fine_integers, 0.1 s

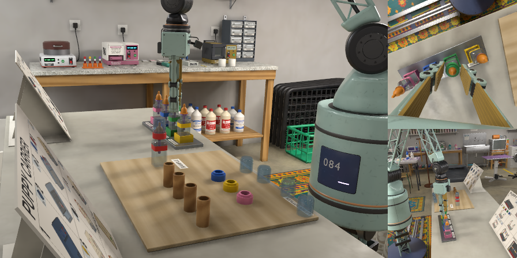R 325 -519 123, 0 0 -100, 74 68 1, 45. Base. Camera 1223 564 418, -65 -71 -26, -74 67 3
32487,-51861,12312,12643,28737,95,4507,0,0,0

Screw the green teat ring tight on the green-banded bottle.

32473,-51850,12318,9091,30058,98,4511,1,8,3
